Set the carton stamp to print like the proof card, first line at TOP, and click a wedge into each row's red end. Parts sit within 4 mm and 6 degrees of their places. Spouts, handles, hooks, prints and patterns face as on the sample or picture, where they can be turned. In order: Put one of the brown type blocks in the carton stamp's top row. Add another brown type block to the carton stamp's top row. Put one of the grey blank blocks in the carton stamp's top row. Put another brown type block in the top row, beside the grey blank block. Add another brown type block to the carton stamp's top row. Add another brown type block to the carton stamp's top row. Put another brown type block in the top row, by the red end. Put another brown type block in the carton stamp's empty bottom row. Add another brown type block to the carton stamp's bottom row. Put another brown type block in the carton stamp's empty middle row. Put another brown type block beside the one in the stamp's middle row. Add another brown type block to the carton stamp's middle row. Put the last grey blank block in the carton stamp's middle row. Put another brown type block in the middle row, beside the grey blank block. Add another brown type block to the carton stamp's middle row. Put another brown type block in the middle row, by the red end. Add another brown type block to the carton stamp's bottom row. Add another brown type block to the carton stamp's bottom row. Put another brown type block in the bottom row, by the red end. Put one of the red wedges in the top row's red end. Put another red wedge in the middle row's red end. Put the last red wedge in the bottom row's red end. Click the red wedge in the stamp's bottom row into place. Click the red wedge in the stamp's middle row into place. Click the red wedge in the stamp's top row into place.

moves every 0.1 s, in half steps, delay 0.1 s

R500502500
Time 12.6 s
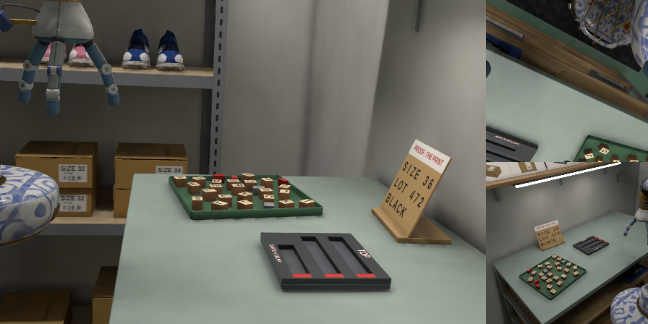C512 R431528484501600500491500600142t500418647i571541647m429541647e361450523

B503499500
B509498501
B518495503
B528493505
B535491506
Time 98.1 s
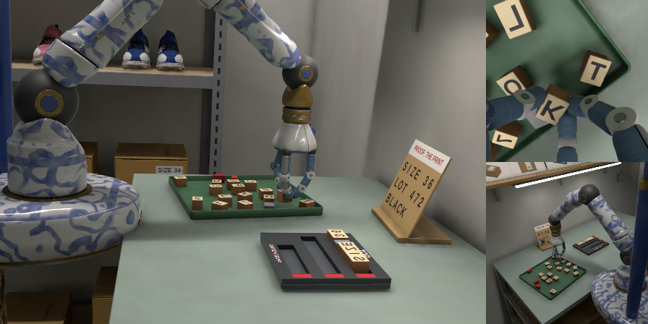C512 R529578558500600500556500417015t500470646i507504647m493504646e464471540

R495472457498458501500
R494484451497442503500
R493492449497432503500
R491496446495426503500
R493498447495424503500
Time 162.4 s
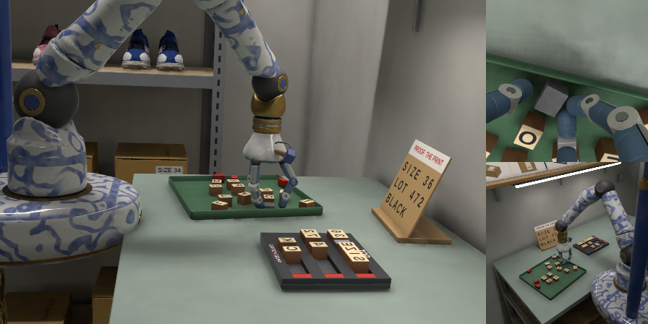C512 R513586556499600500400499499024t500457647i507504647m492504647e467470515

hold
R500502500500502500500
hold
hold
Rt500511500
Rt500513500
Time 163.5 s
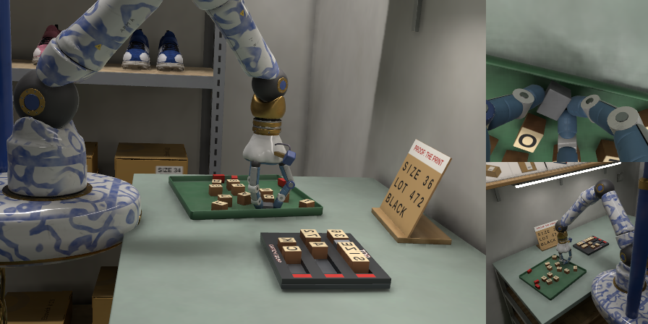C512 R514586556500600500400500500017t500469647i507505647m492505647e468470516

Rt500506498i498498499
Rt500507497i498497498m503496499
Ri498496498
Ri497495498m503495497
hold
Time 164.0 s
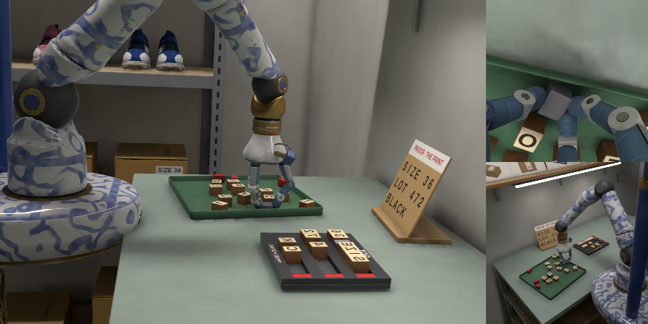C512 R514586556500600500400500500015t500471646i507505647m493505648e468470516

R500498500
R500484500
R501466498
R503450488500504500500
R507444475502510501500
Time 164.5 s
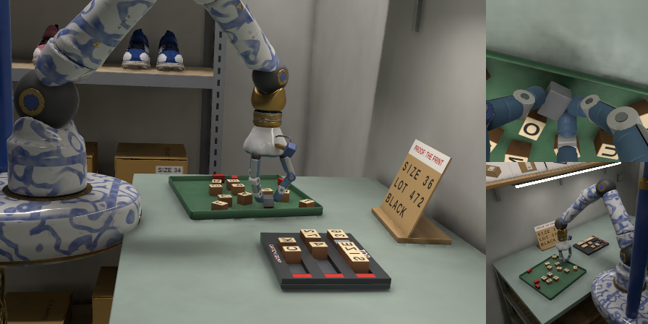C512 R514579555500600500400500501015t500470646i507504647m493504647e464467514

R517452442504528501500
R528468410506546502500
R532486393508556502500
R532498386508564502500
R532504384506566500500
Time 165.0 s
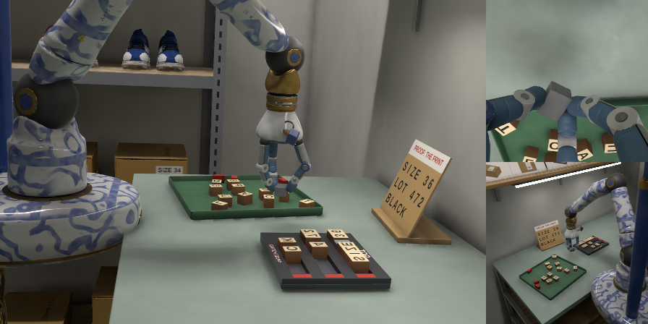C512 R520571535500600506407498537015t500470646i507504647m493504647e458464507

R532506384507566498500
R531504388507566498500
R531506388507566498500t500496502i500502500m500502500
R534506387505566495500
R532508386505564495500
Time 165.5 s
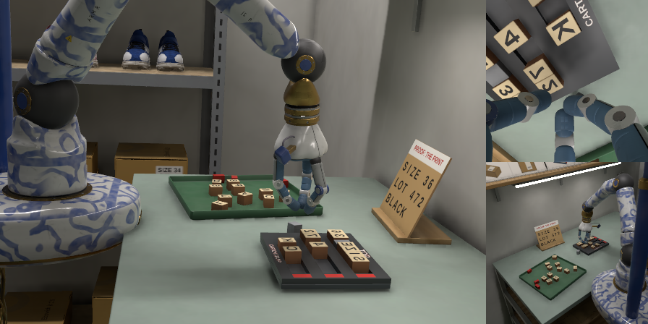C512 R529572504507599511447494584012t500473645i507502646m493502646e456466496

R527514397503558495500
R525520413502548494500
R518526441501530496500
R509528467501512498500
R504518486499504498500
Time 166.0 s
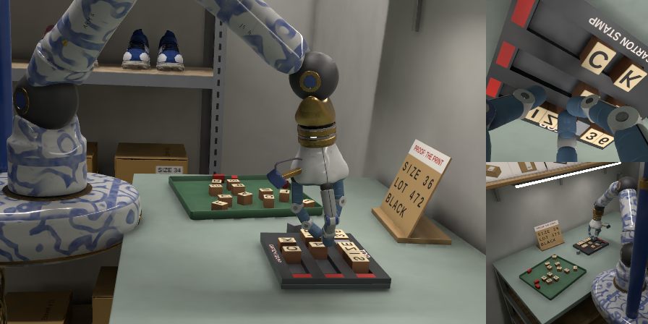C512 R536576481515598510486492599016t500470647i507504647m492504647e459471488

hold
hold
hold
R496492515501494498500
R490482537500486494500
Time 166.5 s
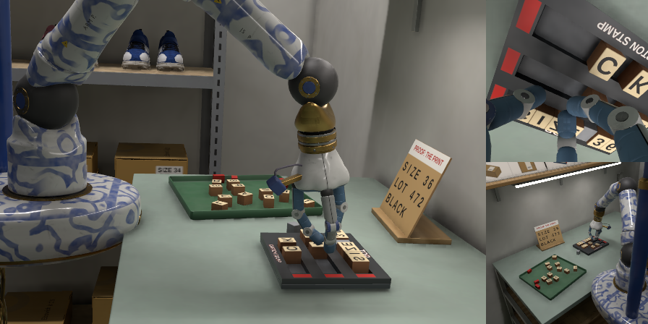C512 R536577481516598510485493599016t500470647i507504647m492504647e459471488

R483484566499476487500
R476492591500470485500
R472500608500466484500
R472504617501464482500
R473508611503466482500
